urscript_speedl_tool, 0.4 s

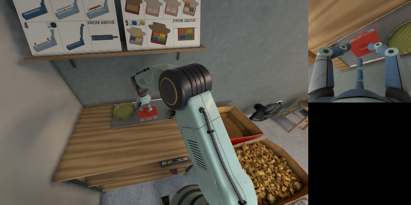R -59 557 513, 9 99 10, -67 -1 74, 47, tips 0 -32 146, 27 16 147, -27 16 147. Base. Camera 747, 0 70 72, 100 0 0

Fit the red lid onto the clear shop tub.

halt
